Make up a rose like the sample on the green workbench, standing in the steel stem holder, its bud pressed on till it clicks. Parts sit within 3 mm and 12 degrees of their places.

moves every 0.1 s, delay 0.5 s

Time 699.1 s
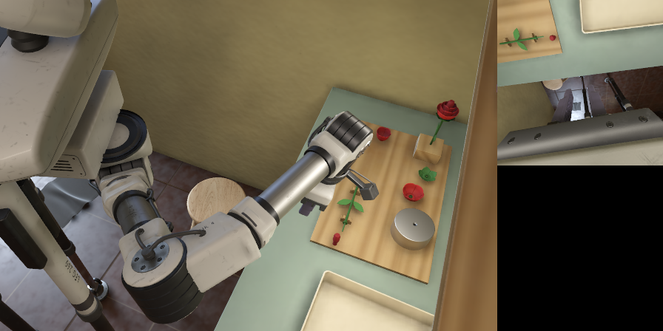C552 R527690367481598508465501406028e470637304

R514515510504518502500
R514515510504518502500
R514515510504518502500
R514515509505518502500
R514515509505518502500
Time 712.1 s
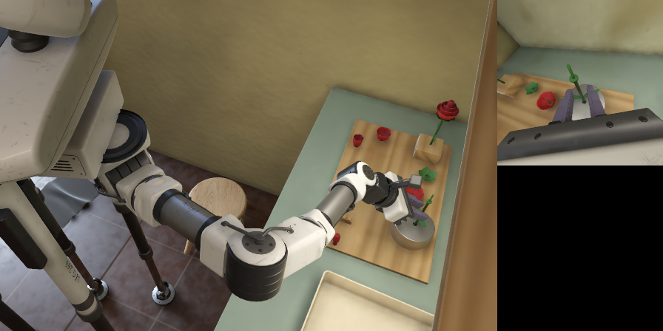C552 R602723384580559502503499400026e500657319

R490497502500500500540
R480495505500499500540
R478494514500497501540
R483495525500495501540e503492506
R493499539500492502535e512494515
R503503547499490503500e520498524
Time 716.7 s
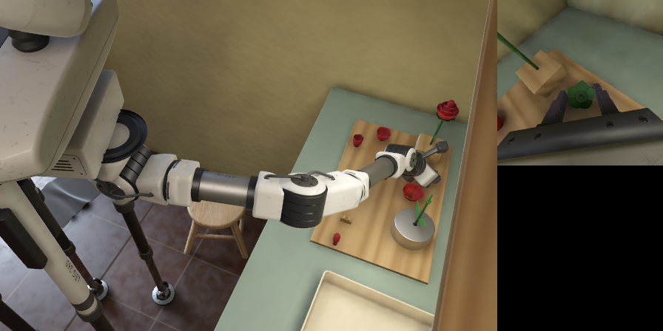C552 R627744431564569533546500411051e522673360

R484460466500510501500
R483460466500509500500e480474474
R483461466499509500500e480490468
R483463464500509501500e480498467
R483467463500509501500e480500469
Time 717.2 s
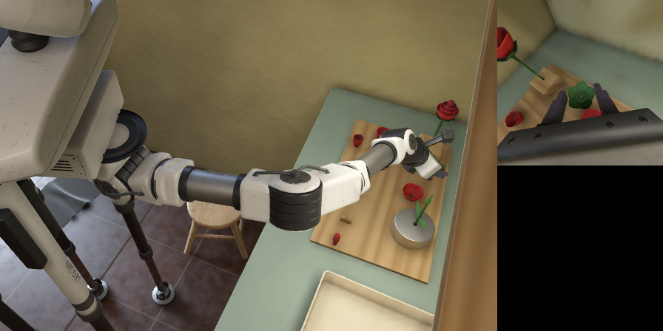C552 R620721418569569524533500406051e517655348

R483476465500509500500e481498474
R485488468500509500500e484502478
R489502475500507500500e490512482
R492512482500505501500e494514487
R496517490
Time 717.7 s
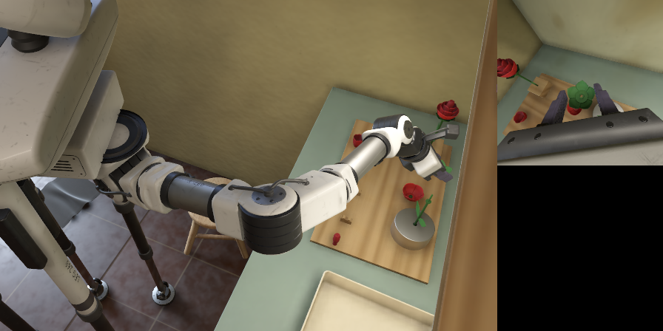C552 R611700399571569512516500401051e506645332

R498516496
R499510499
hold
hold
hold
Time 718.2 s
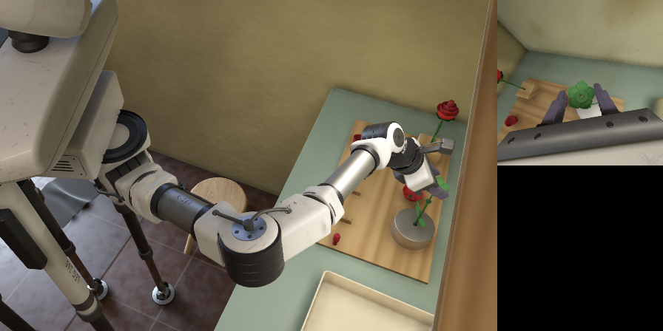C552 R604699385572569503504500400051e498648321

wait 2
R501500499
R501502499
R500504500
R500505500
R500505500
R499505500
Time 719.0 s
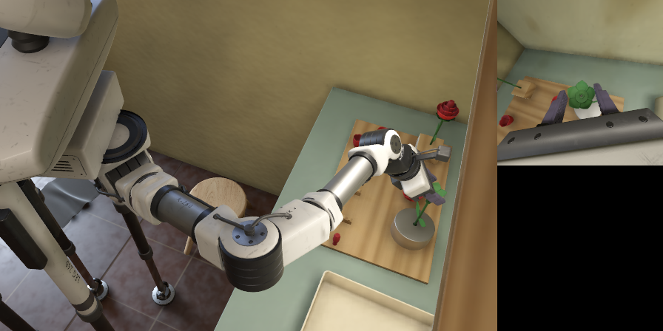C552 R604702385572569503504500400051e498650320

R499505500
R499505500
R499505500
R500505500
R500505500
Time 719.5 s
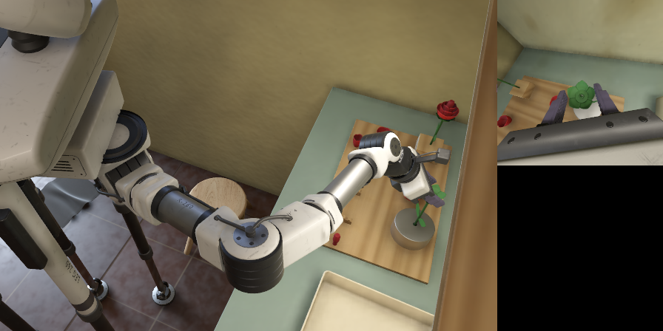C552 R604704385572569503504500400051e499651320

R500505500
R500505500
R500504500
R500503500
R500502500
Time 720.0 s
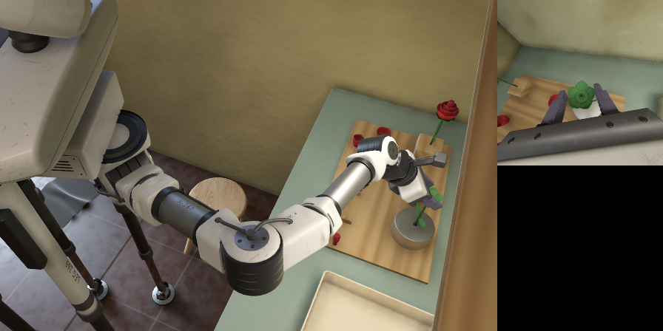C552 R604707385572569503504500400051e499653320

R500502500
R500501500500500500515
hold
hold
hold
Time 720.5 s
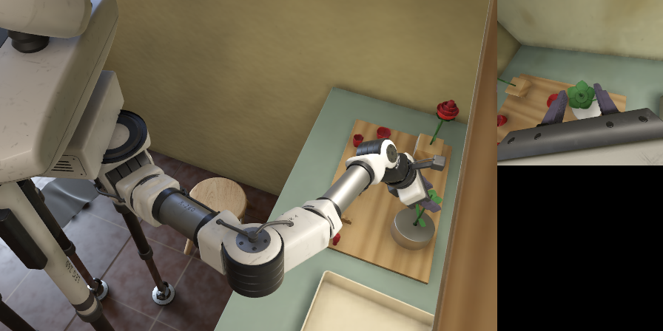C552 R604709385572569503504500400051e499654319

hold
hold
hold
hold
hold
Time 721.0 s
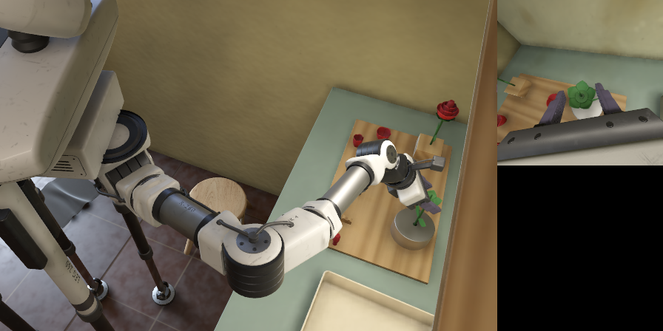C552 R604709385572569503504500400063e499654319

R493493501500500500511
R487484504
R486481510500500499500
R489483520
R496489532500500499500e511490516
R502494541500500498500
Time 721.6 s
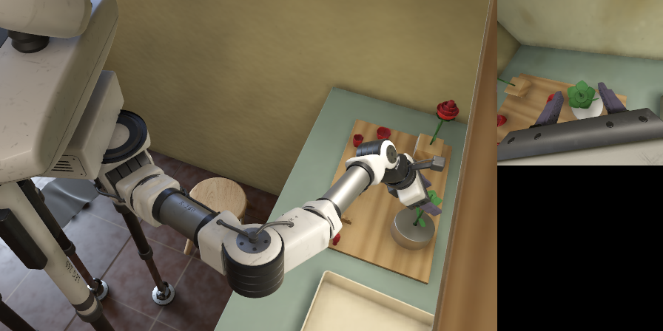C552 R603709385572569503504500400066e499654319

R507503542500500498500
R510513538500499498500
R513525531500499497500
R514535523
R515542513501500498500
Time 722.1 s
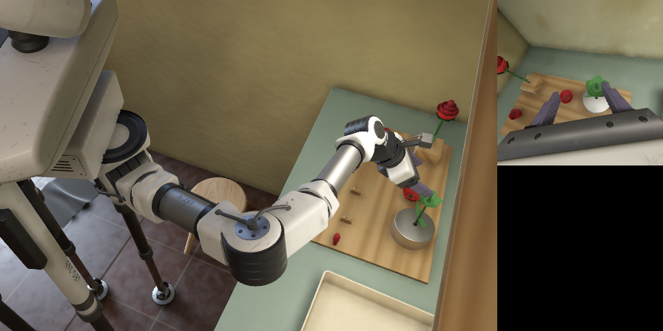C552 R598701395573568503504500400077e499649322

R515543506501500497500e510528510
R513540502500499498500e507523508
R510534501500499498500
R508525499
R505517500
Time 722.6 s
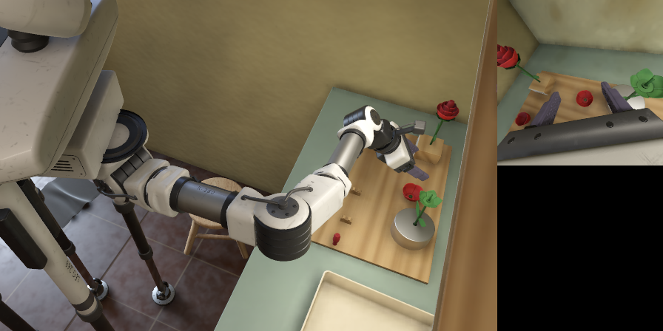C552 R605713413576565503505500400077e511656336

R503509500
hold
hold
hold
hold
